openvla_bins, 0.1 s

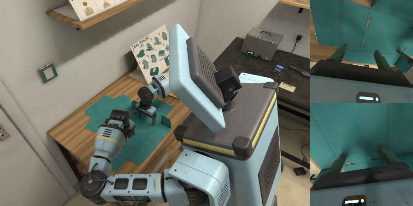R -52 101 1281, 0 69 72, -81 -42 40, 102. L -144 192 1096, 6 61 79, 59 -66 46, 81. Base. Camera 1802, 1 -70 -72

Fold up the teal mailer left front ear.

128 128 128 128 128 128 236 137 144 125 125 127 129 197 128 128 128
